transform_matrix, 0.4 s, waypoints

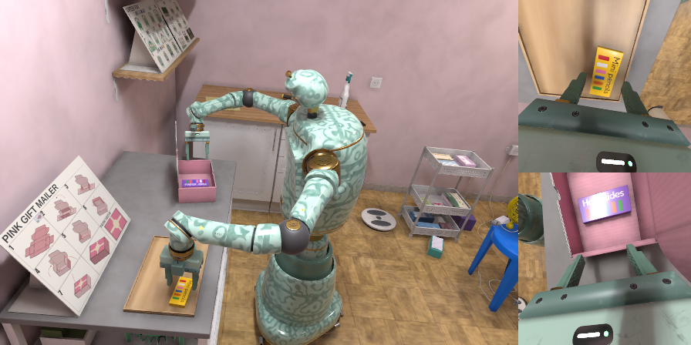R 526 -233 83, -6 43 -90, 99 14 0, 76. L 514 476 55, 1 0 -100, -98 20 0, 64. Base. Camera 420 1192 877, -11 -85 -51, -99 7 10
right matrix: -0.128 0.990 -0.058 0.526 0.893 0.141 0.428 -0.233 0.432 0.003 -0.902 0.083; gripper: 0.076
left matrix: -0.198 -0.980 0.005 0.514 -0.980 0.198 0.004 0.476 -0.005 -0.004 -1.000 0.055; gripper: 0.064
base: 0.000 0.000 0.000

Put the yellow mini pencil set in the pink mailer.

right matrix: -0.128 0.990 -0.055 0.526 0.898 0.139 0.417 -0.234 0.421 0.004 -0.907 0.075
left matrix: -0.199 -0.980 0.005 0.515 -0.980 0.199 0.005 0.474 -0.006 -0.004 -1.000 0.023
